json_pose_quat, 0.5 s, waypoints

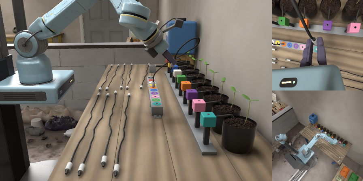R 648 -289 201, 65 19 -74, 29 -96 0, 11. Base. Camera 529 -1087 359, 0 95 -31, 100 0 -1
{"arm": {"position": [0.648, -0.289, 0.201], "rotation": [0.051, -0.922, -0.137, -0.359], "gripper": 0.011}, "base": [0.000, 0.000, 0.000]}

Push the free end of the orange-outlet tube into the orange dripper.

{"arm": {"position": [0.664, -0.209, 0.156], "rotation": [-0.004, -0.860, 0.000, -0.511], "gripper": 0.000}}
